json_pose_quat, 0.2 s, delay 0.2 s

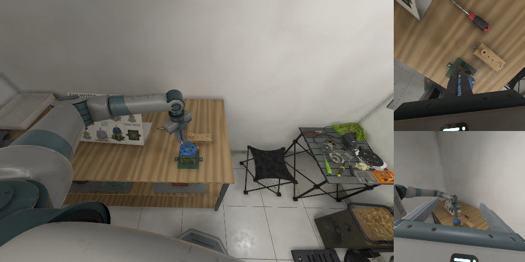R 442 -312 1435, 35 93 -7, 89 -36 -27, 128. L 558 235 993, 0 0 -100, 86 -51 1, 8. Base. Head 16 51. Camera 129 20 1643, 61 18 -77, 28 -96 0
{"right": {"position": [0.442, -0.312, 1.435], "rotation": [0.461, -0.652, -0.331, -0.503], "gripper": 0.128}, "left": {"position": [0.558, 0.235, 0.993], "rotation": [0.003, 0.868, 0.497, 0.001], "gripper": 0.008}, "base": [0.000, 0.000, 0.000], "head": [0.283, 0.883]}

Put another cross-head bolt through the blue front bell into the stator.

{"right": {"position": [0.442, -0.311, 1.435], "rotation": [0.461, -0.653, -0.331, -0.502]}, "left": {"position": [0.559, 0.234, 0.987], "rotation": [-0.002, 0.868, 0.497, 0.001], "gripper": 0.000}, "head": [0.285, 0.883]}
